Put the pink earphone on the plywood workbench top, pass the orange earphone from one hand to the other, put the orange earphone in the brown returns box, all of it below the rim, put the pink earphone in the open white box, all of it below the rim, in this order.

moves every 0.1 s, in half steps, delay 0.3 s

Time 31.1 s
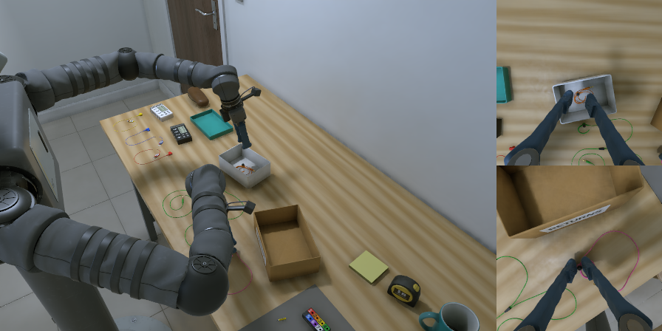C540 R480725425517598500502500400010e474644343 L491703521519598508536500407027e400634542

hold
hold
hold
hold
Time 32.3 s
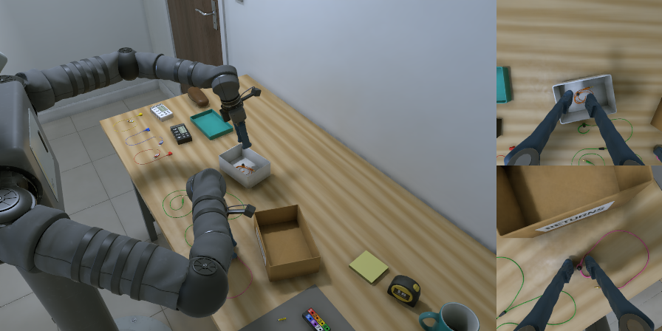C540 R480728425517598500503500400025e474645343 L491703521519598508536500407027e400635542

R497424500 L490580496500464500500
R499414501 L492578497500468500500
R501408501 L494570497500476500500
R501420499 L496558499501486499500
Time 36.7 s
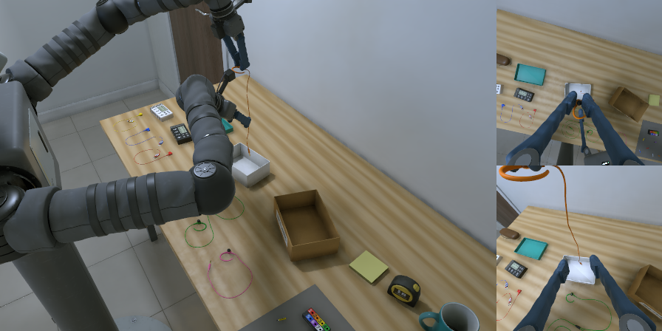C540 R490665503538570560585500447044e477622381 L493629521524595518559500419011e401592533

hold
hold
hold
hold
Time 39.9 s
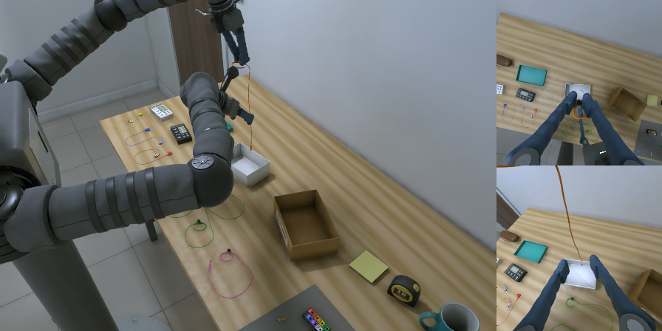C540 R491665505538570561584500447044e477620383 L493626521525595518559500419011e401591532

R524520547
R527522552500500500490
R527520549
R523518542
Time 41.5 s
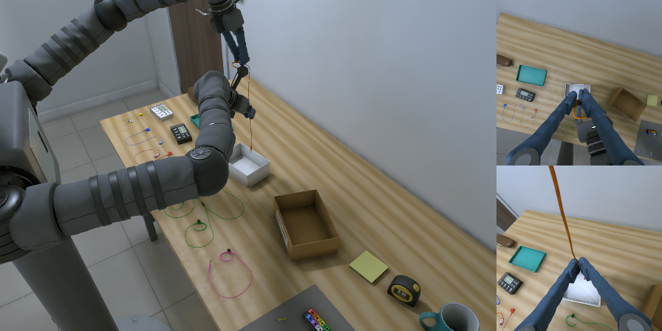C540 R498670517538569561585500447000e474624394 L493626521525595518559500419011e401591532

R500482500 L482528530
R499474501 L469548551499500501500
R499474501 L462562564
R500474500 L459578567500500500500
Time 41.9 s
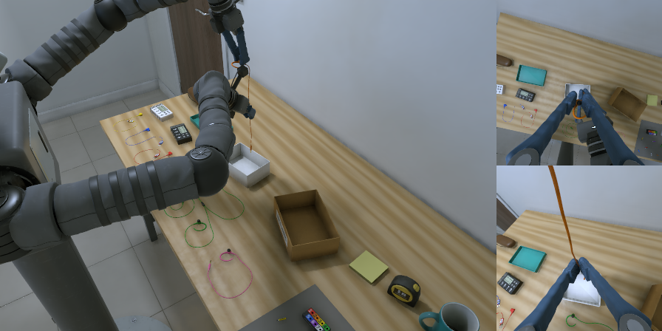C540 R498670517538569561585500447000e474624394 L493627522525595518559500419011e400591533

R500476500 L463586562503500497500e452564565
R500474500 L470596552504500493500
R500476500 L477602542506500492500
R500482500 L483608531508500489500
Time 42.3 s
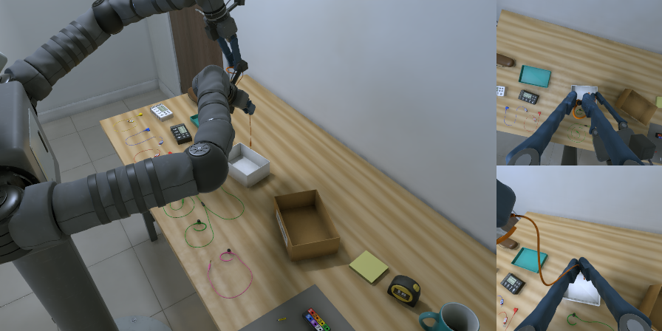C540 R498666517538569561585500447000e474621394 L487636531525595518559500419011e394597542

L487604521510500487500
L492590514508500489500
L496568510507500490500
L499542504
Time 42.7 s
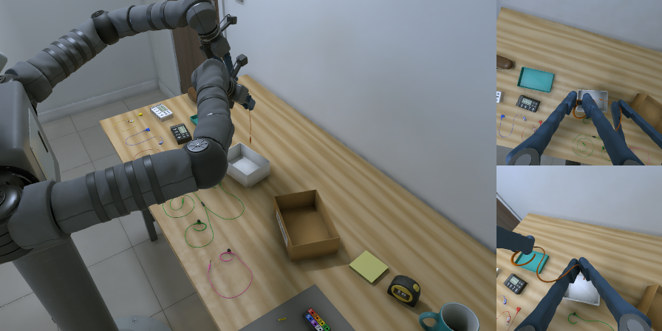C540 R498662517539569561585500447000e474619394 L483651539528594521559500419011e386609551

L499520501501500496500
hold
hold
hold
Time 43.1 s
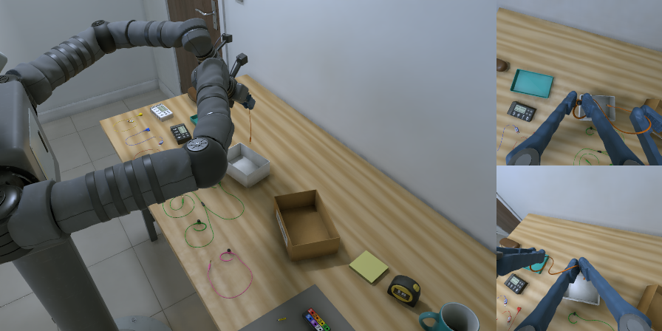C540 R498661517538569561585500447000e474619394 L482666541535590526559500419011e382617555

hold
hold
hold
hold
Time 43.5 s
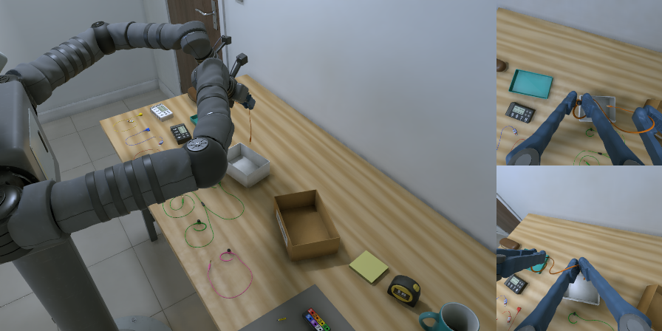C540 R498661517538569561585500447000e474619394 L482667541536590526559500419011e381618556

hold
hold
hold
hold
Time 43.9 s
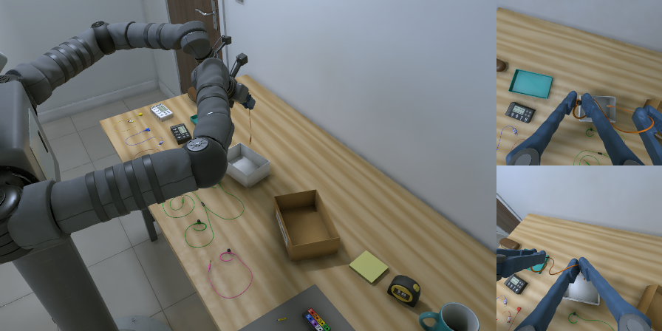C540 R498661517538569561585500447000e474619394 L482667541535590526559500419011e381618556

L500500500500500500523
hold
hold
hold
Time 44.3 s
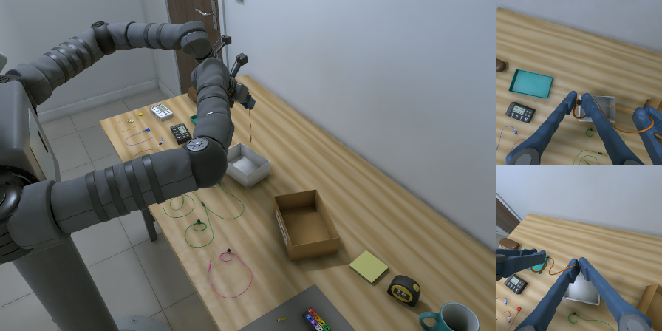C540 R498661517538569561585500447000e474619394 L482667541535590526559500419011e381618556

hold
hold
L496494501
L484480507
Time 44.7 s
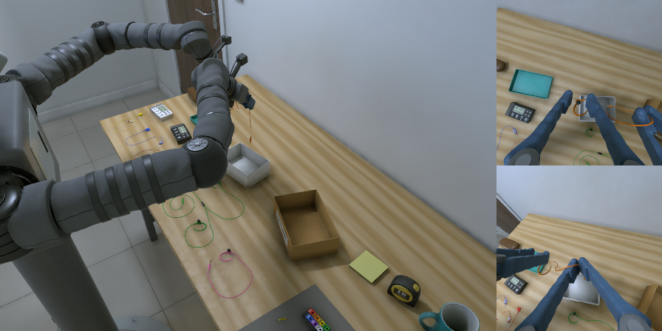C540 R498661517538569561585500447000e474619394 L482667541535590526559500419034e381618556

R501500499500502500500 L469468503
R503500492500504500500 L452464483500504503500
R507500482500508500500 L448470468499506504500
R514500466499514501500 L462482470
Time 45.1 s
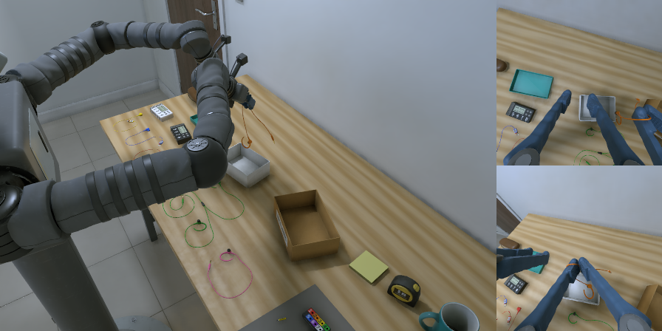C540 R498661517538569561585500447000e474619394 L481666541535590526559500419034e381617556

R523502452499520501500e508496472 L476498470497504503497
R531502432499528501500e510492462 L480518446497506506500
R537502415499534501500e511488455 L476532414496508507496
R545500395499542501500 L472540393494510508500e530518487
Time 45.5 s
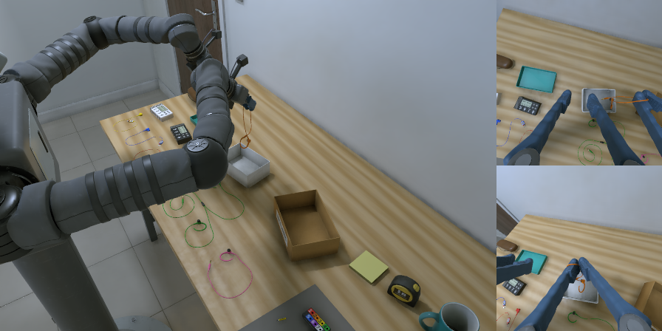C540 R499661515541569559582500443000e474618393 L473661538535590525557500418034e376614558

R551502381497550503500 L470544385494512508500e535520484
R555504368499556504500 L469544384494512508500e540520480
R558502360499558504500 L469544384494512508500
R561502354497560503500e499452442 L470542388494510508500
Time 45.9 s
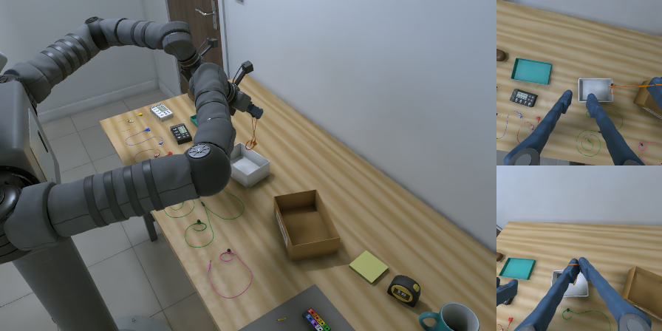C540 R504662504549570552573501431000e476616385 L470664528534592522554500416031e378615557

R561502354497560503500e496448448 L474538401494510508500
R561502354497560503500e491442452 L479532422496508507497
R558502354497560506500e490448456 L484522445497506506500
R555502360496558504500
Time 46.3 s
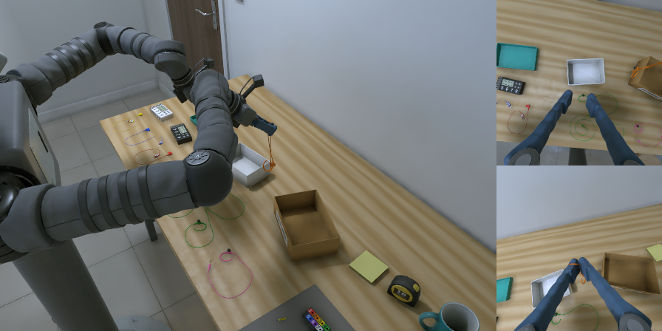C540 R515662479562571532544502410000e477611375 L465672507530594517548500412030e385618554

R549502371496554504500
R544502385497548503500
R538508402497540503500
R530530422499532504500
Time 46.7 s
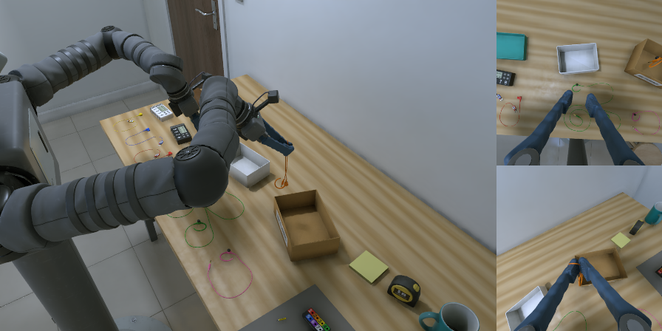C540 R525662454568573509511502401000e476603366 L462676496528595514545500410027e390620550

R523552441499526504500e501506493 L500500500
R516572459500518506500e506518500
R508584475500512506500
R503592489501506507500
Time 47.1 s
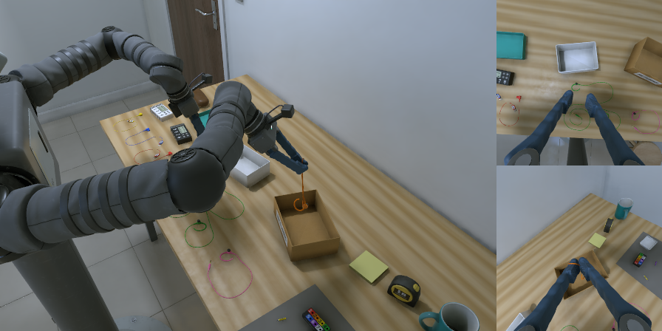C540 R532664437566574491486500401000e476601361 L461677495528595514544500410027e390620550

R501594499503504508500
R499594507507506513500
R496592518513514521500
R494586531520524531500
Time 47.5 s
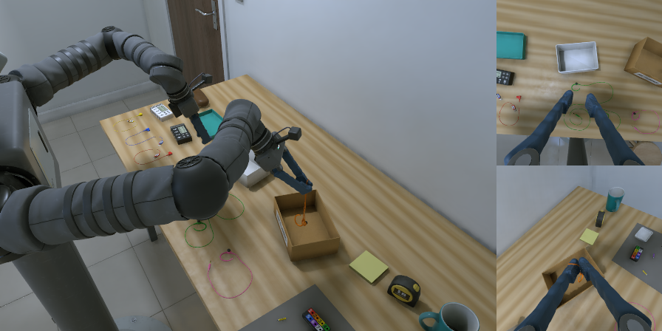C540 R534677431563577486478500403000e477606362 L461677495528595514544500410027e390620550

R494580545527534541500
R494576554531540545500
R494574559533544541500
R494574559530544530500
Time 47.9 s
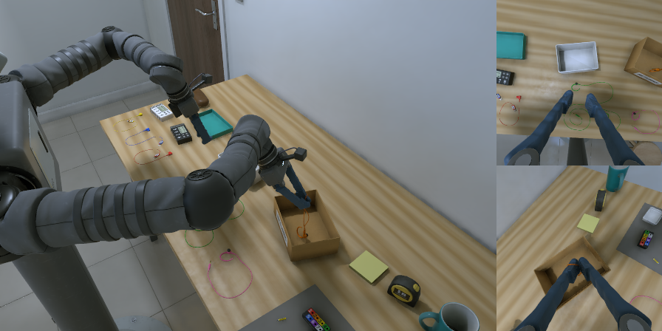C540 R533693434553584486470503405000e478616365 L461677495528595514544500410027e390620550

R496574558524544518500
R497574554518540507500
R500572548513534501500
R499568538507526499500
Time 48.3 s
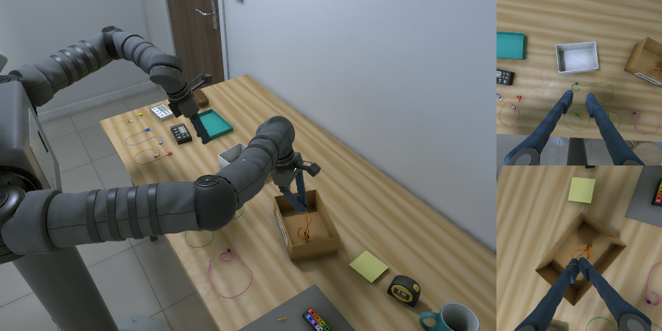C540 R532706443528596492446509416000e478627375 L461677495528595514544500410027e390620550

R501560530506518497500
R500554520
R500544514
hold
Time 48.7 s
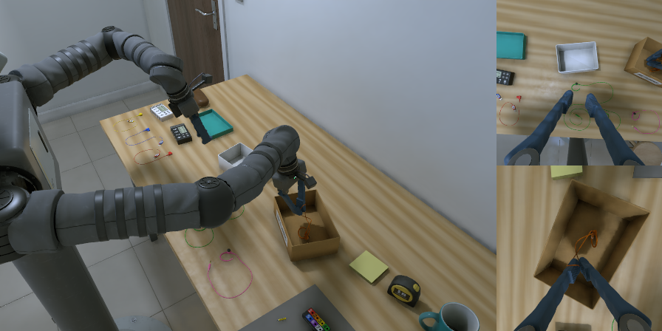C540 R532718452523597494429513430000e476637385 L461677495528595514544500410027e390620550

hold
hold
hold
hold
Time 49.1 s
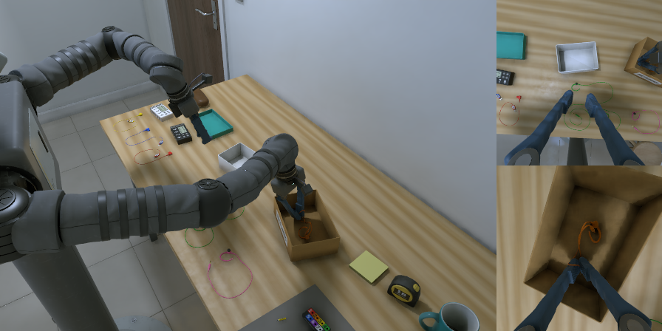C540 R532726454523597495427514434000e474642389 L461677495528595514544500410027e390620550

hold
hold
hold
hold
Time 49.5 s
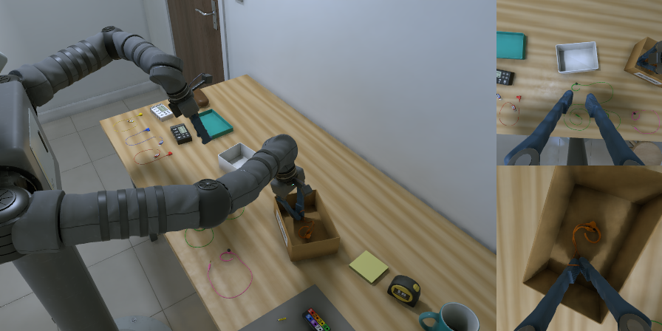C540 R532726455524597495427514434000e474642389 L461677495528595514544500410027e390620550

hold
hold
hold
hold
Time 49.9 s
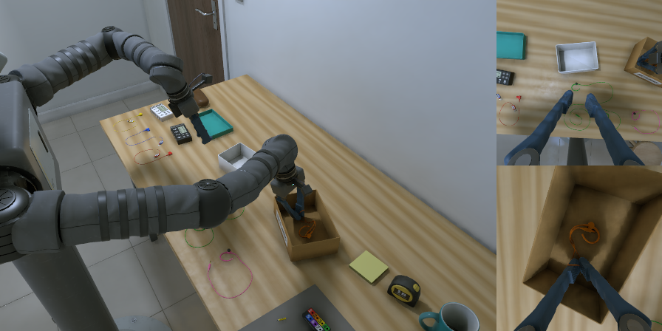C540 R532726455524597495427514434000e474642389 L461677495528595514544500410027e390620550

hold
hold
hold
hold
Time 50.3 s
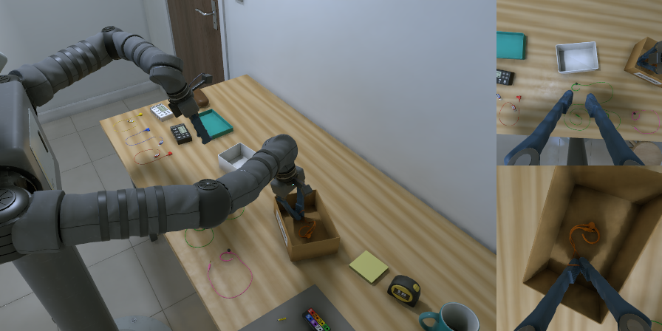C540 R532726455524597495427514434000e474642389 L461677495528595514544500410027e390620550

R500502500500500500528
hold
hold
hold
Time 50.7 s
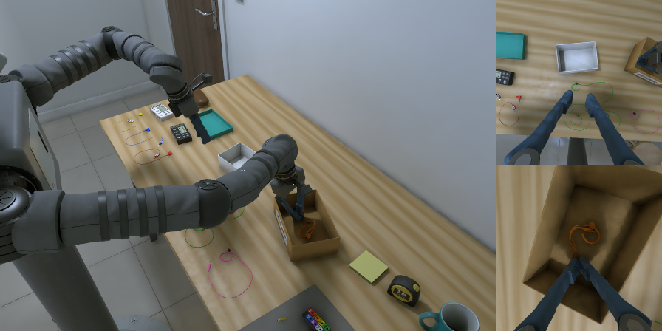C540 R532726455524597495427514434000e474642389 L461677495528595514544500410027e390620550

hold
hold
R500498500
R494486506
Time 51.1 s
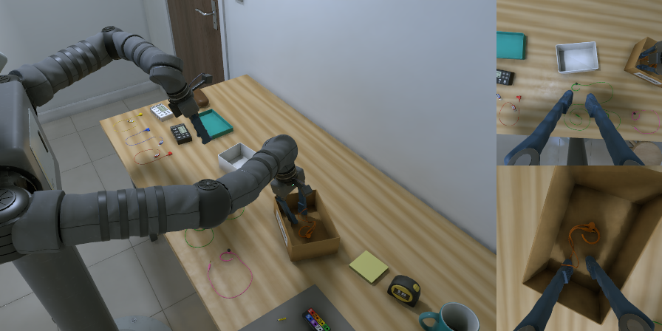C540 R532726455524597495427514434028e474642389 L461677495528595514544500410027e390620550

R487472510
R486452511
R487440507e506470492
R489430506
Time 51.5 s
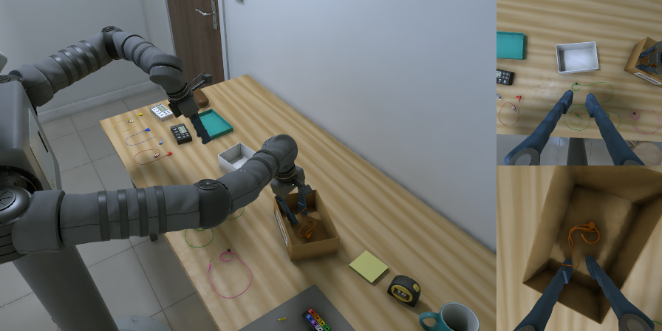C540 R532726455524597495427514434028e474642389 L461677495528595514544500410027e390620550

R490424504500500500505
R484416504
R479412504499502501506
R477420506
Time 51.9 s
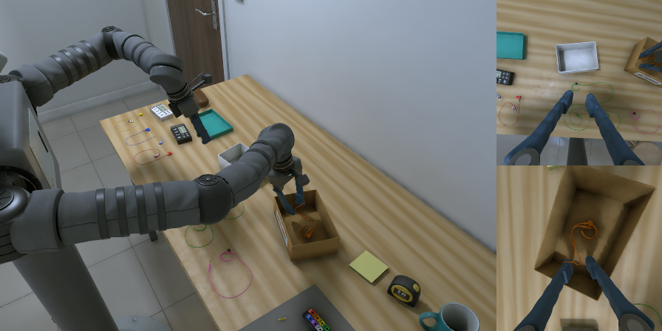C540 R530717456524597495427515434028e476637387 L461677495528595514544500410027e390620550

R482438504499500501500
R489462503
R494482500
hold
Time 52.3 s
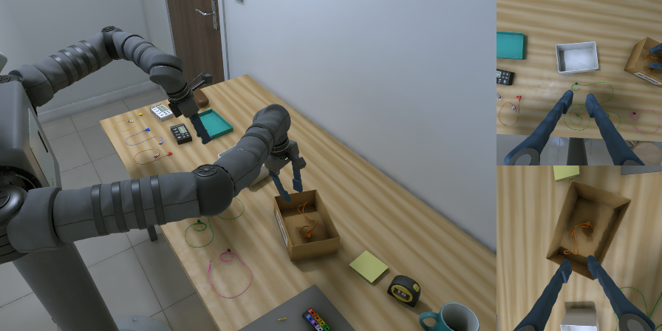C540 R527702457524597495426515434034e477628385 L461677495528595514544500410027e390620550

hold
hold
hold
hold
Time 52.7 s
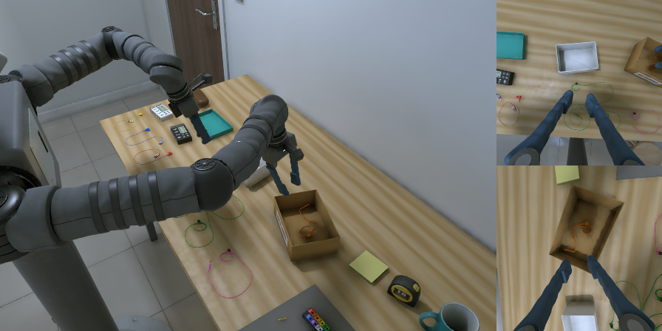C540 R525698457524597495427514434034e477625385 L461677495528595514544500410027e390620550

hold
hold
hold
hold
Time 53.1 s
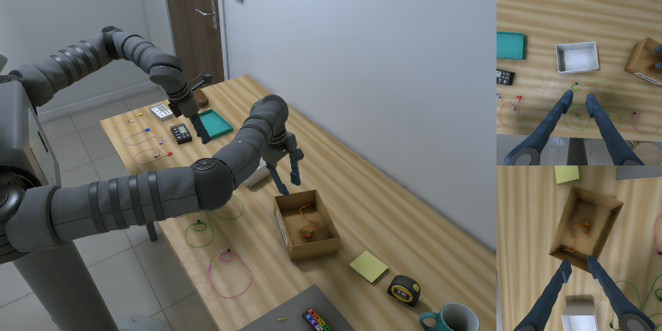C540 R525697457523597495427514434034e477625385 L461677495528595514544500410027e390620550

hold
hold
hold
hold
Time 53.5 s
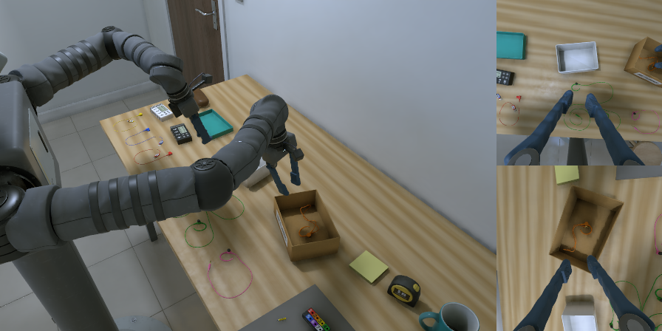C540 R525698457523597495427514434034e477625385 L461677495528595514544500410027e390620550

hold
hold
hold
hold
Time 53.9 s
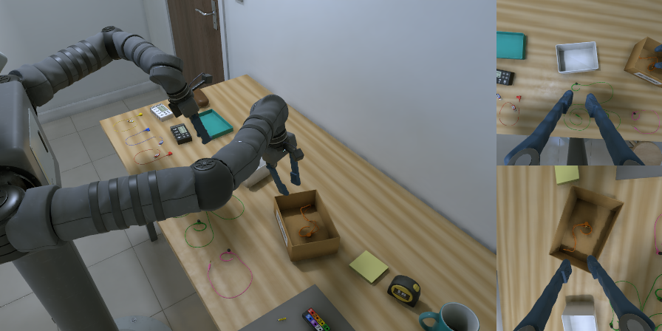C540 R525698457523597495427514434034e477625385 L461677495528595514544500410027e390620550

hold
hold
R506496480499494499500 L506508480500504500500
R511490458499486499500 L510516459500506500500
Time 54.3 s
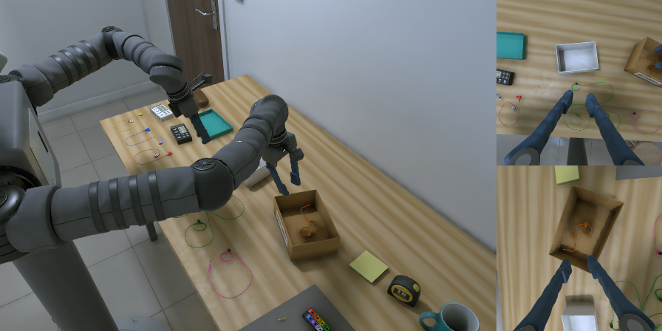C540 R525698457523597495427514434034e477625385 L461677495528595514544500410027e390620550

R521482425497474497500 L518528428500510500500
R527478402494466497500 L525534407500514500500
R531474384492460497500 L530542388500516500500e573528435
R534472376492456497500 L531546378500518500500e575534425
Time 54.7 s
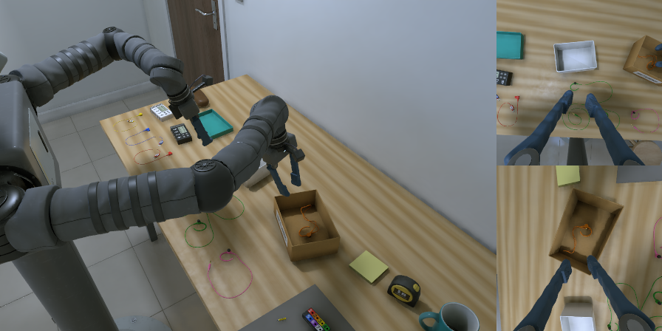C540 R526697455524597495429514431034e477624382 L462678493528595513543500410027e392620549

R534470370492454497500 L532548374499520499500e573536418
R534470370490452496500 L532548374499520499500e569534414
R534470370490452496500 L532548374499520499500e565532409
R534470370490452496500 L532548374499518499500e561534405
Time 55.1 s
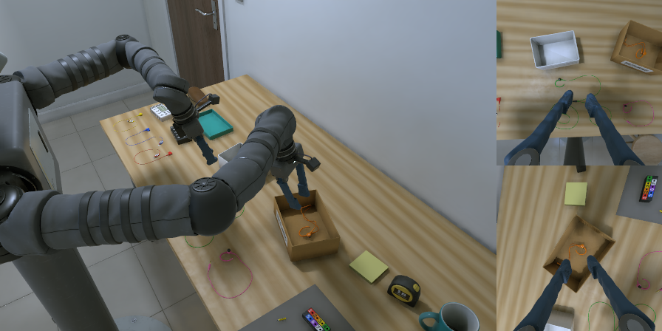C540 R531693437527596497446513417034e479620363 L467684475528595511535501406027e404624539

R535472368490454496500 L532548374499520499500e555534402
R534470370493454496500 L532548374499520499500
R534470370492454497500 L530544380499518499500e544512400
R535470371492454494500 L528540390499516499500
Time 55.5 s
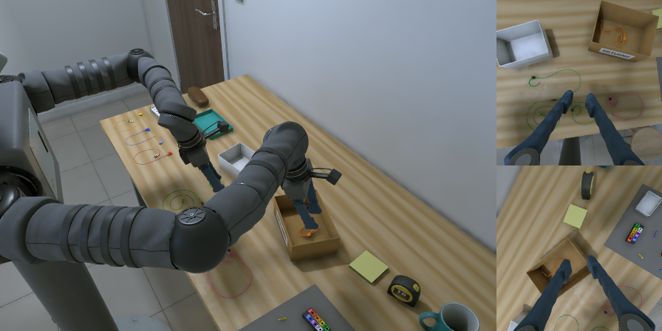C540 R536688418530595500468510406034e476616343 L472691457529595508526500403027e416630524

R534472376490456496500 L523532412499514499500
R531474387493460496500 L517524435499510499500
R524478408494468497500 L510514462
R518484434494476497500
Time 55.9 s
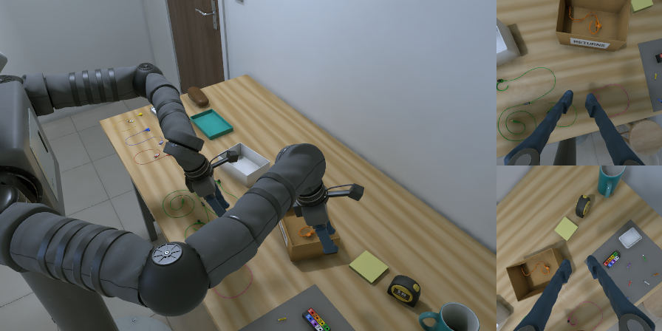C540 R543683393532595504499505400034e469615325 L478700434530595505514500401027e424633506

R510490462496486499500
L500500500500502500500
R501500493
hold
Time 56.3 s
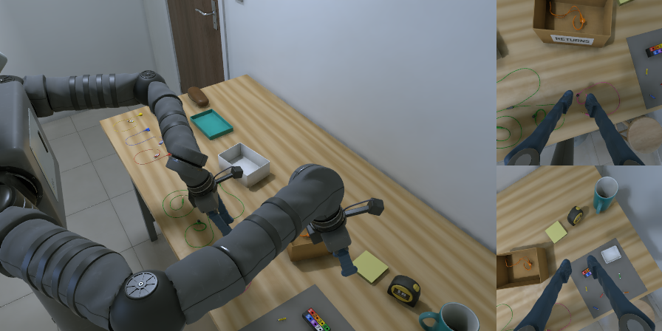C540 R547679377533594508518502402034e464615315 L480703425530595503510500400027e426634499

hold
hold
L500518500500484500509
L499536501500468500500e504510479
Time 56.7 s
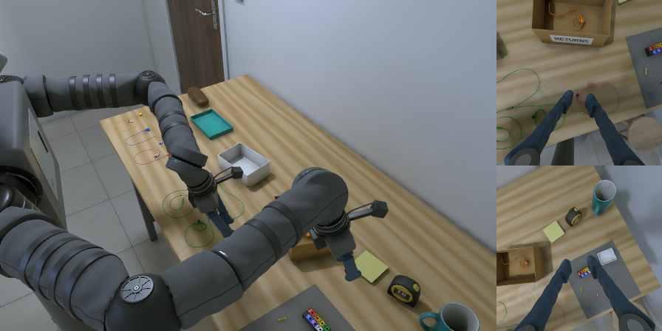C540 R548678374533594508522500403034e463615315 L480703425531595503509500400027e426634499

L497554503500450500500e507514465
L497564503500440500500e507520456
L496570501500440500500e506520452
L496572501501446499500e504524453
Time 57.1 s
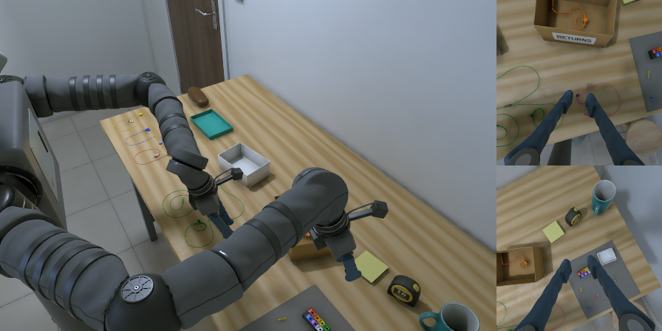C540 R548678374533594507522500402034e463615315 L480706425530595505516500401027e426635498

L497566503501460499500
L499558501501476499500
L500552500499488499500
L500546500499496499464
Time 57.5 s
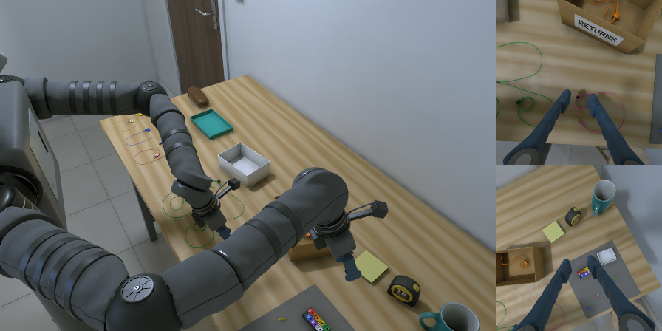C540 R548678374533594507522500402034e463615315 L480716425527595514545500411036e427638490

L500530500
L500516500500500500500
R500500500 L499508501
hold
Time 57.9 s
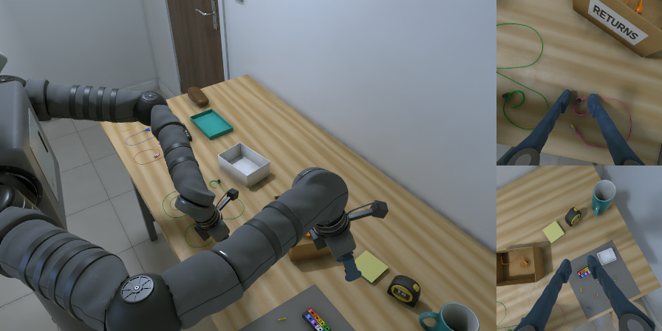C540 R548678374533594507522500402034e463615315 L479726426525595518558500418036e427644486

hold
hold
hold
L500478500
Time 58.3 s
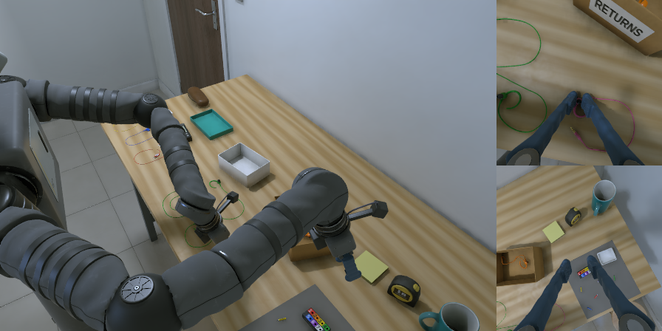C540 R548678374533594507522500402034e463615315 L479728426525595518558500418010e427645486

L499452501
L497420497
L492402497e507438513
L486384494e507428510
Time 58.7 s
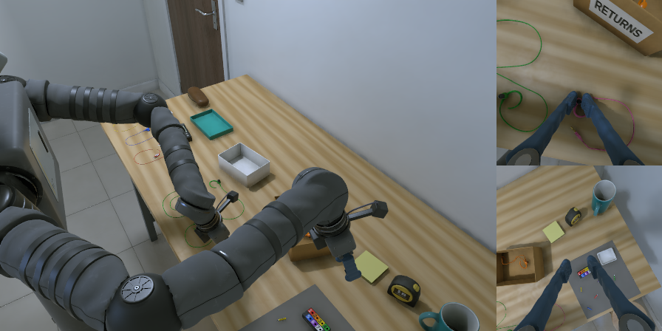C540 R548678374533594507522500402034e463615315 L479727426525595518558500418010e427644486

L476374490501500499500e506418508
L466364486503500497500e503408503
L456360482e499402499
L450356482504500499500e496400493
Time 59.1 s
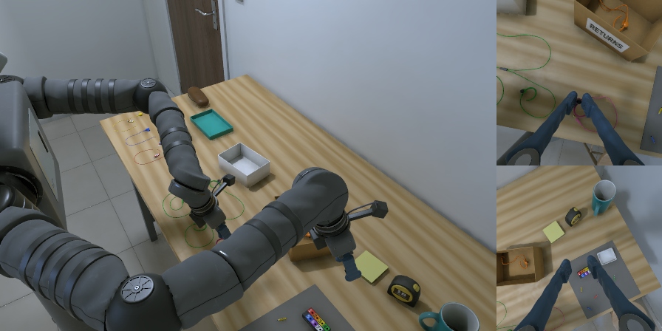C540 R548678374533594508522500402034e463615315 L478710425526595518558499418010e428635489

L450356482504500499500
L449354480504500499500
L449354480503500497500
L453356482503500497500e477400483
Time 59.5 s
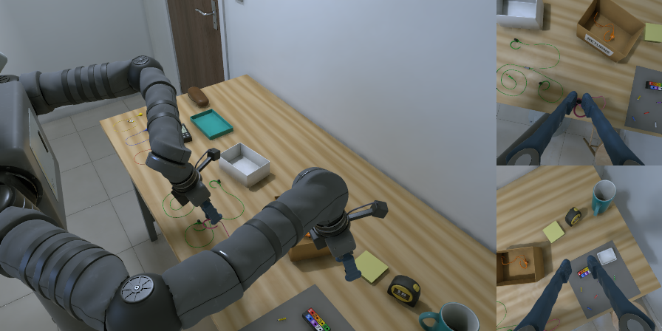C540 R548678374533594508522500402034e463615315 L471686422528594519557499418010e428619490

L463358486503500497500e473404482
L473364493504500499500e470410484
L483368503
L493374518503500497500
